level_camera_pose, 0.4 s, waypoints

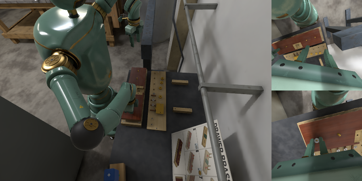R -67 712 353, 1 100 0, 13 0 99, 17. L -30 489 716, 0 100 0, 62 0 79, 50. Base. Camera 811, -5 82 57, 100 6 0
R483678338501600500513500599017 L492622429500600500562500579050 B500500500

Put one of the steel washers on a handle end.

R483679338501600500513500599007 L493622429
